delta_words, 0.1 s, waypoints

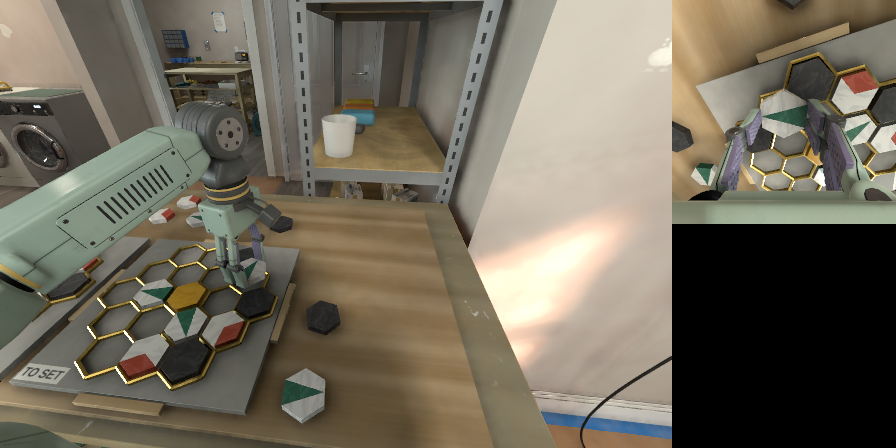R -165 350 373, 1 100 0, -39 1 -92, 57. Base. Head 8 35. Camera 431, 0 57 82, 100 0 0

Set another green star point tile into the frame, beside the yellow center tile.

R left 64 down 8 away 16 cw 12 tipleft 1 close 8 B501500500
